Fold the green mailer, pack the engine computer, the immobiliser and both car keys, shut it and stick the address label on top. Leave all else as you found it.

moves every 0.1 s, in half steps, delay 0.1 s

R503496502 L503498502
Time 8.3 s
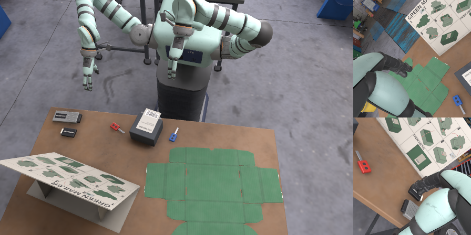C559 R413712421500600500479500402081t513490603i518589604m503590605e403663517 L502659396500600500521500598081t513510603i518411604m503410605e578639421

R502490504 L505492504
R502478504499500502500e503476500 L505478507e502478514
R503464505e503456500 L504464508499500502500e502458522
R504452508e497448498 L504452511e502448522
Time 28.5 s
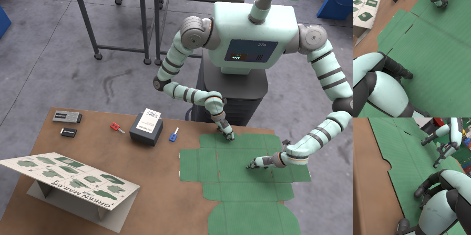C559 R566754375506599492558490419025t514513590i513566591m505537562e489730436 L596751335499600500600501501046t512503605i512425607m505463560e674690377

R501504493497500498500 Lt501480500i501513500m500500497
R499502494488500490500 Lt501486500i501506500
R498500496475500483500 Lt501490501i501502500m500500497
R497498498471500479500t498501500 Lt501493501i501500500
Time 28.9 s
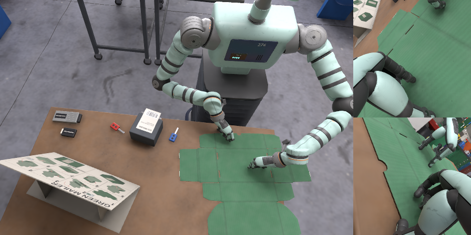C559 R566754374510598486557482420026t515512591i513566591m505536562e488730436 L596750335500600500600500501035t512495606i512432608m505463557e674690377

R498498499469500478500 Lt501494501i501499500m500500498
R500500497474500482500t497501500 Lt501492500i501501500m500500498
R499500494480500487500 Lt501486500i501507500
R499500494482500488500t498502500 Lt501483499i501510499m500499498
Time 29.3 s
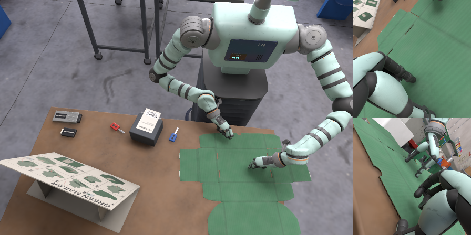C559 R566752374523592468553460425027t514512591i513566591m505536562e484728447 L596750335500600500600500501035t512495606i512432608m505463554e674690377

R498496496480500487500 Lt501484499i501509499
R499494494480500487500 Lt501485500i501508500
R499492494483498489500t497503499 Lt501487500i501506500
R501492493488498493500 Lt501490500i501504500
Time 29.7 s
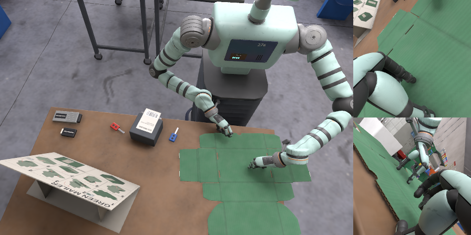C559 R566750374531585457549447431027t514511591i513566591m505536562e484728454 L596750335500600500600500501034t512494606i512433608m505462553e674690377

Rt497504498 Lt501491500i501502500
R503492490502500501500t497505498 Lt501492500i501501500
R503488490506498505500 Lt501493500i501500500
R502486491498496499500
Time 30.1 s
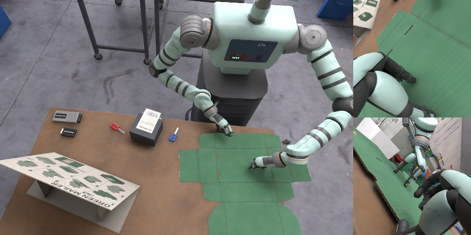C559 R566748373532584456549445432025t513514590i513566591m505536562e484728455 L596750335500600500600500501034t512494606i512433608m505462553e674690377

R501486496491496493500t501499500 Lt501495500i501499499
R500486497492496494500t502498501 Lt500496500i500497499
R499486494 Lt500497500
R502486491500496500500 Li500496499
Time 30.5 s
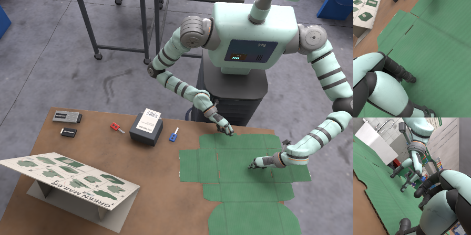C559 R566746373536581453549441435024t513514590i513566591m505536562e482727453 L596750335500600500600500501034t512494606i513432608m505462553e674689377

R503486490500494500500 Lt501498500
R502484488502494501500t500499500
R502484488505492504500 Li501495499
R501490493 Lt501499500
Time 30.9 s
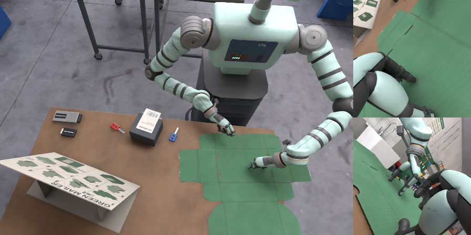C559 R566743371537582456552442437025t513514590i513566591m505536562e479725448 L597750335500600500600500500034t512494605i512432608m505462553e674689377

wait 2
R501498498
hold
R501498496 Li500494499
R501498496 Lt500500501
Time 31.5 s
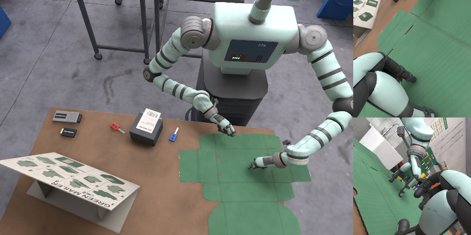C559 R566742370537582457554443437025t513513590i513566591m505536562e477724445 L597750335499600500600501501034t513494605i513432608m505462553e674690377

hold
hold
R501516521516510512500
R499534540533518526500 Lt500497500i500497500
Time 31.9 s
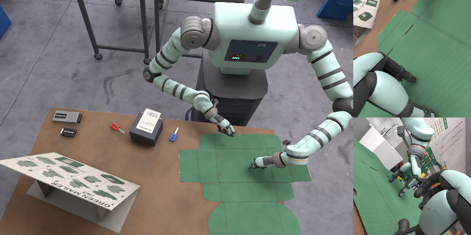C559 R566742370537582457554443437025t513513590i513566591m505536562e477724444 L596750335500600500600500501034t513494606i513432608m505462553e674689377

R501540531544512535500e533520475 Lt500493500i500501500
R503540512548504536500 Lt501491500i501503500
R502534501537500527500 Lt501492500i501504500
R501522496523500516500 Lt501494500i501503500
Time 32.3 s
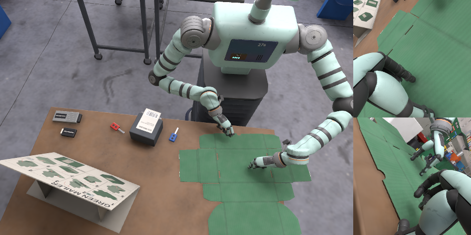C559 R566751377513597481557477421025t513513590i513566591m505536562e485728440 L597750335499600500600501501034t512493606i512431608m505462553e674689377

R499514494 Lt501495500i501501500
R499508494503500502500 Lt500497500i500499500
R499506489 Lt501500500i500497500
R499506482 Lt500502500i500495499
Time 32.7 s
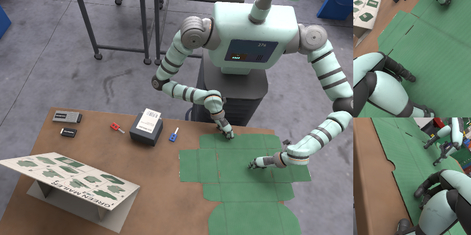C559 R566754377506599491558489419025t514513590i513566591m505536562e488729436 L597750335499600500600501501034t512493606i512430608m505462553e674690377

R501506480 Lt501504500i501493499
R501506480 Lt501501500i501495499
R500506484 Lt501500500i500497499
Lt501498500i501499499
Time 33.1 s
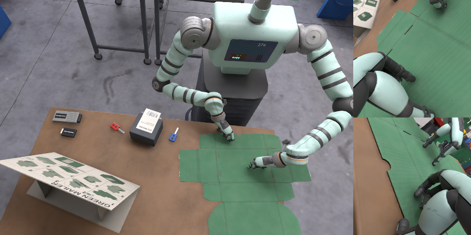C559 R566754374506600492558490419025t514513590i513566591m505536562e488729433 L596750335500600500600500500035t512494606i512430608m505462553e674689377

hold
Li501498499
hold
R498506493t499500501
R499504492497500498500
R498502493489500491500
R498500493478500485500t497501500
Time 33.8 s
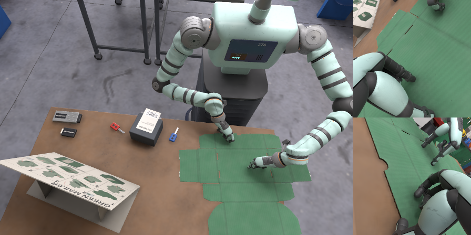C559 R566754373506599491558489419026t515512590i513566591m505536562e488729433 L596750335500600500600500501035t512494606i513430608m505462553e674689377

R497498495472500480500
R497498498469498478500t496502500 Lt501499500i500497499
R498498496472498480500t496502500
R498498496477498484500t496502500
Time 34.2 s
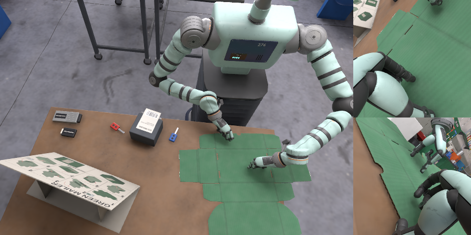C559 R566753373519595474555468423026t515512590i513566591m505536562e484728442 L596750335500600500600500501035t512494606i512430608m505462553e674689377

R498498496478500485500t496503500
R498498496478500485500
R499500494t496503499
R499502492493498497500t496504499
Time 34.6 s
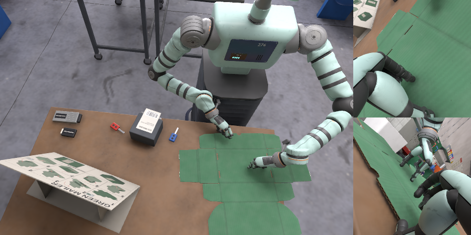C559 R566751373528588461551452429027t514512591i513566591m505536562e483727450 L597750335500600500600500501035t512494605i512430608m505462553e674689377

R499504492
Rt496504499
R499504492497500498500
R499500492492500494500
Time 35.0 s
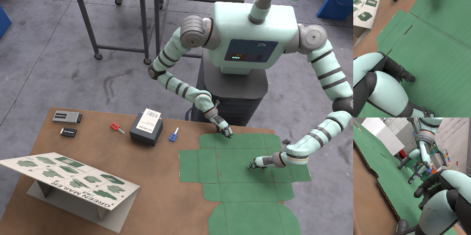C559 R566750373530586459551450430026t514512591i513566591m505536562e482727451 L597750335500600500600500501035t512494605i512430608m505462553e674689377

R499496492488498493500t496504498
R499494492489498494500
R499492492t497504498
R502490491500498500500t498503499
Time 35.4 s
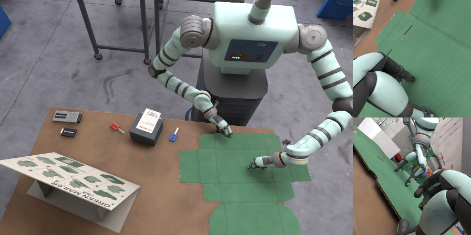C559 R565750373532583455549445432025t513513590i513566591m505536562e483727454 L596750335500600500600500501035t512494605i512430608m505462553e674689377

R503490493505496504500t499503499
R503488493497496500500
R501486493489496494500t500503499
R502484491491496493500
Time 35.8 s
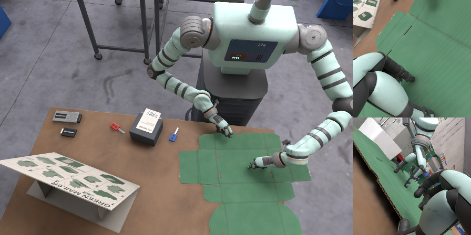C559 R565748372533584456550445433025t513514590i513566591m505536562e481727452 L596750335500600500600500501035t512494605i512430608m505462553e674689377

R505484491497496498500t499503499
R504484488498494499500t499503499
R506484487500494500500
R505482484502492501500t499503499
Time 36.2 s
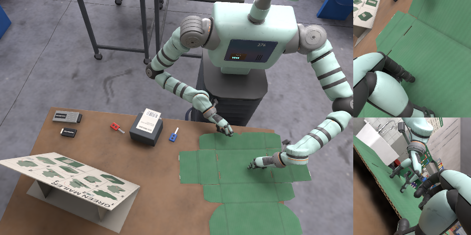C559 R565745372536581454550442436025t514513591i513566591m505536562e480725450 L596750335500600500600500501035t512494605i511430608m505462553e674689377

R505482484503492502500
R506488487
Rt499503499
R505498491497498500500
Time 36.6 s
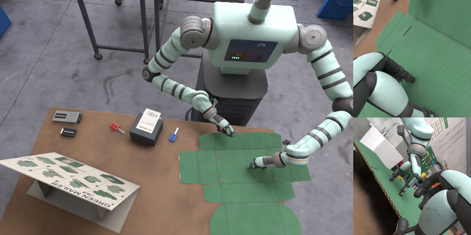C559 R565742370537583458554444437026t515513590i513566591m505536562e476723444 L596750335500600500600500501035t512494605i511430608m505462553e674689377

hold
hold
R501488486500494500500
R500476477503488502500
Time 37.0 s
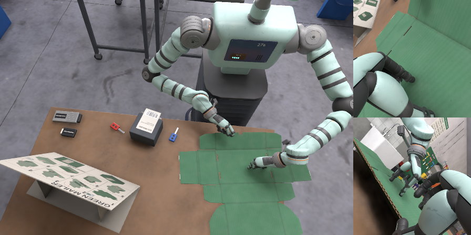C559 R565742370537583458554444437026t515513590i513566591m505536562e476723443 L596750335500600499600500501035t511494605i511430608m505462553e674689377

R503472471505486504500t498503499
R503472467505488507500e476462422
R506476461505492507500t496503499e484464421
R505480455507494508500e492466427
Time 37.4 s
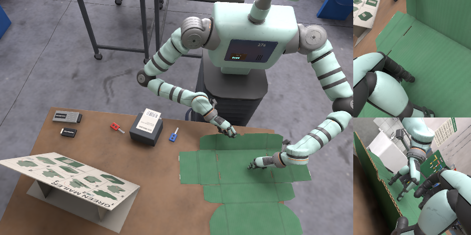C559 R566737366537585464561448440024t516514590i513566591m505536562e471716430 L596750335500600500600500501035t512494605i511430608m505462553e674689377

R504486450507496508500t497501500e499466430
R504492447507498508500t497500500e504468434
R503502446508502509500t497499500e514480444
R501512444510510510500t497499500e522494456
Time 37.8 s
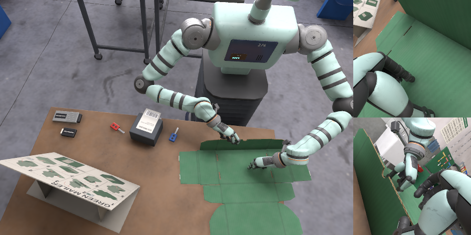C559 R566735356533589469565455439023t515515590i513566591m505536562e470710415 L597750335500600500600500501035t512494605i511430608m505462553e674689377

R503518446508514509500
R502520450508516509500t497499501
R501522457509514507500t498499501
R500522464508512506500t499499501
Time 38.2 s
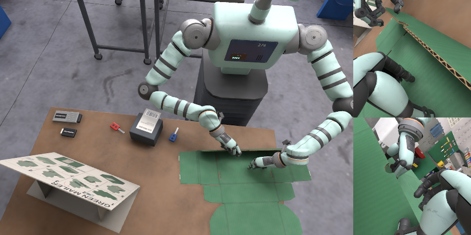C559 R566738345524593473562464430024t514514590i513566591m505536562e476710407 L597750335500600500600500501035t512494605i511429608m505462553e674689377

R498518473503508505500t500499500
R499512482502504504500
R499510489t499500500
R501508493500502500500
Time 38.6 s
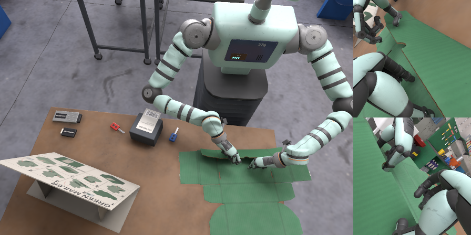C559 R566742340519595476559470425026t516512590i513566591m505536562e480710403 L597750335500600500600500501035t512493605i511429608m505462553e674689377

hold
hold
R501490511495494496500t497502500i500497500
R501474531491488493500t498508500i501492500
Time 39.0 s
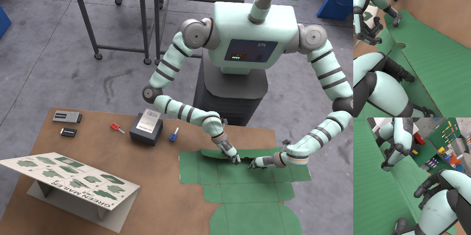C559 R566742340518596477558470424026t516513590i513566591m505536562e480711403 L597750335500600499600500501035t511494605i511429608m505462553e674689377

R499466558488482490500t499511500i501488500
R498466583486478486500i501488500
R497480593486482486500t500507500i500495500
R490496592487486487500t499493500i500499500
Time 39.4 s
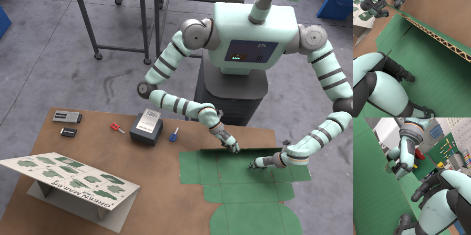C559 R566736351528592471564460434012t515521590i514555591m505536562e473710411 L597750335500600500600500501035t512494605i512429608m505462553e674689377

R455504579493474492500t500498499i501496498
R422504563501458498500t500500499i501494498m500500498
R417502546503452502500t500503500i500498500m500500501
R428500535503454502500t500503501m500500501
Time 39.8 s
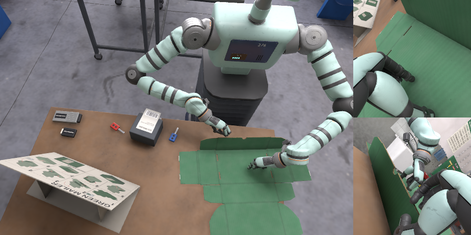C559 R557736369538589473574454450010t514520590i515550590m505536562e458698423 L597750335500600500600500501035t512493605i511429608m505462553e674689377

R445502517503458500500t500504501
R459506503502460497500t501505500i500501501e518376417
R468522498501456493500t501505498i501496499e531428423
R476554498502446488500t501512494i502488494m500500498e545488418
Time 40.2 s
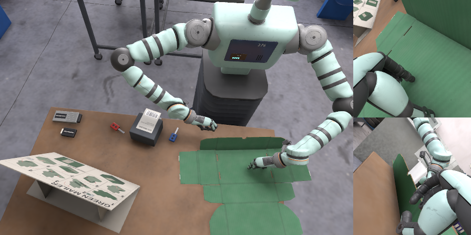C559 R545737373544589486585454476006t514525591i515551591m505536562e454666409 L596750335500600500600500501035t512494605i512430608m505462553e674689377

R483564496502450488500t500501500i500501500m500501500
R493538499502472494500m500500501
R499510502501490498500m500500501
hold
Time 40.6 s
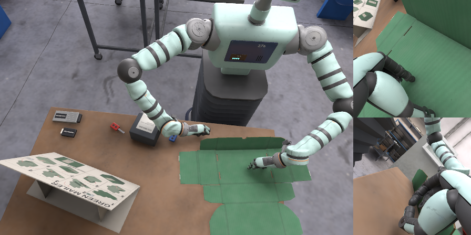C559 R541748373553585501585447502000t515530589i516548590m505537562e462667396 L596750335500600500600500501036t512494606i512430608m505462553e675689377

hold
R502498497
R505498494
R506498492
